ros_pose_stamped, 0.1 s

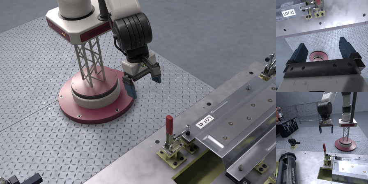R 296 945 889, 0 19 -98, 100 1 0, 94. Camera 755 1534 1550, -44 -59 -68, -77 64 -7
pose: {position: {x: 0.2956, y: 0.9445, z: 0.8893}, orientation: {x: -0.700, y: -0.708, z: -0.067, w: 0.068}}
gripper: {position: 0.0940}

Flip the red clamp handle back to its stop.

pose: {position: {x: 0.2957, y: 0.9528, z: 0.8852}, orientation: {x: -0.702, y: -0.704, z: -0.077, w: 0.076}}
gripper: {position: 0.0540}
